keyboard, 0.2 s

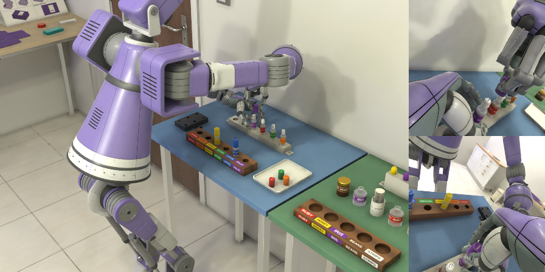R 164 919 1762, -1 100 0, -98 -1 20, 12, tips 15 33 124, 24 60 125, 7 61 125, -10 43 56. L 156 998 1781, 24 53 -81, -96 0 -29, 34, tips 14 -22 124, 24 -71 125, 6 -72 125, -10 -40 66. Base. Camera 1868, -2 51 86, 100 3 0

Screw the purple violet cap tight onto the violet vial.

R> a5 f7 w9 q2 x12
